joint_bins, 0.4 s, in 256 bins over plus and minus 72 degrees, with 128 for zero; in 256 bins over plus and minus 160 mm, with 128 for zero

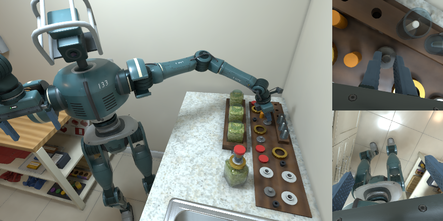R joints 145 40 -103 110 -44 98 -112, 321 -147 396, 0 0 -100, 0 -100 0, 110. L joints 83 99 -108 59 -88 52 35, 241 815 50, 12 34 -93, 95 -32 0, 20. Torso joints 486. Base. Camera 855 146 761, -77 16 -61, 29 95 -11

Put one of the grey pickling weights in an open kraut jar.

128 128 128 128 128 128 128 255 126 126 124 126 132 124 127 46 128 128 128 128
